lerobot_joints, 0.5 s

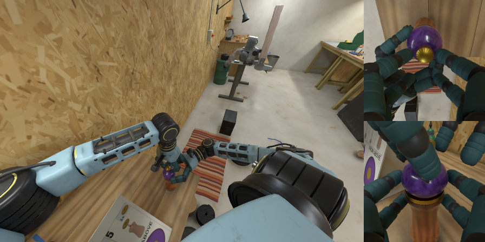R joints -12 59 -23 104 142 -59 -21, 337 -146 129, 7 99 -14, 100 -7 0, 49, tips 19 -32 131, 19 33 131, -19 29 130, -19 -30 131. L joints 85 -12 -92 80 85 -88 -60, 347 -157 188, -1 -1 -100, 88 47 -1, 26, tips 19 21 131, 19 -21 131, -19 -20 131, -19 21 131. Torso joints 818. Base. Camera 120 -51 663, 59 -43 -68, -59 -81 0
{"right_j1.pos": -11.6, "right_j2.pos": 58.8, "right_j3.pos": -23.4, "right_j4.pos": 104.3, "right_j5.pos": 142.0, "right_j6.pos": -59.1, "right_j7.pos": -21.2, "right_grip.pos": 44, "right_thumb_x.pos": 18.6, "right_thumb_y.pos": -31.9, "right_thumb_z.pos": 130.9, "right_index_x.pos": 18.6, "right_index_y.pos": 33.1, "right_index_z.pos": 130.8, "right_middle_x.pos": -18.6, "right_middle_y.pos": 29.5, "right_middle_z.pos": 130.5, "right_ring_x.pos": -18.6, "right_ring_y.pos": -29.9, "right_ring_z.pos": 131.2, "left_j1.pos": 84.9, "left_j2.pos": -12.0, "left_j3.pos": -92.1, "left_j4.pos": 80.3, "left_j5.pos": 85.5, "left_j6.pos": -87.7, "left_j7.pos": -59.5, "left_grip.pos": 23, "left_thumb_x.pos": 18.9, "left_thumb_y.pos": 21.0, "left_thumb_z.pos": 130.7, "left_index_x.pos": 18.6, "left_index_y.pos": -21.4, "left_index_z.pos": 131.2, "left_middle_x.pos": -18.6, "left_middle_y.pos": -20.3, "left_middle_z.pos": 131.0, "left_ring_x.pos": -18.6, "left_ring_y.pos": 20.5, "left_ring_z.pos": 131.2, "t1.pos": 817.7, "forward.pos": 0.0, "left.pos": 0.0, "turn_left.pos": 0.0}

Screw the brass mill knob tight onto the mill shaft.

{"right_j1.pos": -11.5, "right_j2.pos": 58.6, "right_j3.pos": -23.5, "right_j4.pos": 104.0, "right_j5.pos": 141.9, "right_j6.pos": -59.2, "right_j7.pos": -21.3, "right_grip.pos": 31, "right_thumb_x.pos": 18.6, "right_thumb_y.pos": -24.8, "right_thumb_z.pos": 129.9, "right_index_x.pos": 18.6, "right_index_y.pos": 21.1, "right_index_z.pos": 128.9, "right_middle_x.pos": -18.6, "right_middle_y.pos": 21.7, "right_middle_z.pos": 128.8, "right_ring_x.pos": -18.6, "right_ring_y.pos": -20.2, "right_ring_z.pos": 129.3, "left_j1.pos": 83.4, "left_j2.pos": -7.5, "left_j3.pos": -91.0, "left_j4.pos": 84.6, "left_j5.pos": 83.3, "left_j6.pos": -88.9, "left_j7.pos": 15.8, "left_grip.pos": 24, "left_thumb_x.pos": 18.9, "left_thumb_y.pos": 22.0, "left_thumb_z.pos": 130.7, "left_index_x.pos": 18.6, "left_index_y.pos": -21.5, "left_index_z.pos": 131.1, "left_middle_x.pos": -18.6, "left_middle_y.pos": -21.0, "left_middle_z.pos": 131.3, "left_ring_x.pos": -18.6, "left_ring_y.pos": 21.3, "left_ring_z.pos": 131.4, "t1.pos": 819.2, "forward.pos": 0.1, "left.pos": 0.0, "turn_left.pos": 0.0}
